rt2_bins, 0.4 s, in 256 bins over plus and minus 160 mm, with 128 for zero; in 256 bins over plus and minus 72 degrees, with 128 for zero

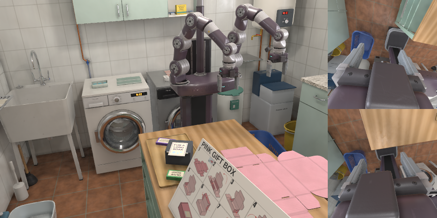R 343 18 236, 1 -1 -100, 0 -100 1, 94. L 330 337 281, 1 -1 -100, 0 -100 1, 94. Base. Camera 1665 -663 746, -90 20 -39, 24 97 -6

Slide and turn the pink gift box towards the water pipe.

0 134 124 126 128 129 128 0 134 124 127 128 129 128 0 165 107 126
